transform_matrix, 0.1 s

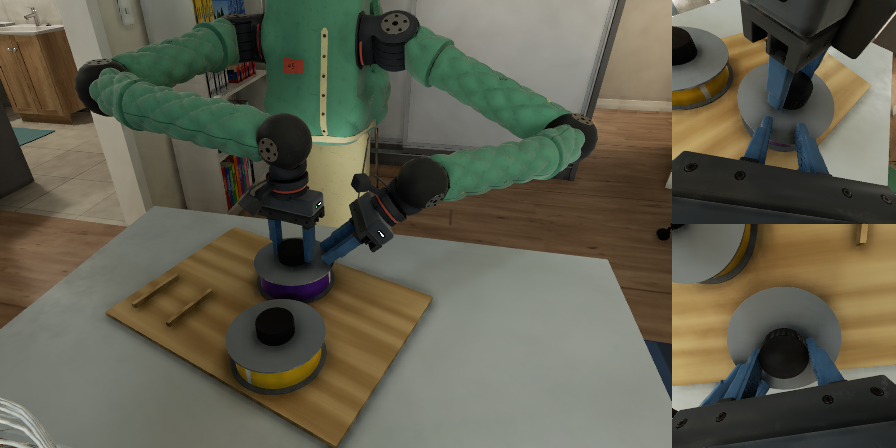R 779 163 78, 0 0 -100, -20 -98 0, 54. L 758 224 71, 27 -75 -60, -94 -34 0, 30. Camera 1398 407 534, -83 -22 -52, -24 97 -2
right matrix: 0.979 -0.205 0.002 0.779 -0.205 -0.979 -0.003 0.163 0.003 0.002 -1.000 0.078; gripper: 0.054
left matrix: 0.208 -0.939 0.275 0.758 -0.567 -0.344 -0.748 0.224 0.797 0.000 -0.604 0.071; gripper: 0.030

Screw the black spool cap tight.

right matrix: 0.772 -0.636 0.002 0.779 -0.636 -0.772 -0.005 0.164 0.004 0.002 -1.000 0.078; gripper: 0.045
left matrix: 0.212 -0.939 0.270 0.758 -0.577 -0.343 -0.741 0.223 0.789 0.001 -0.615 0.064
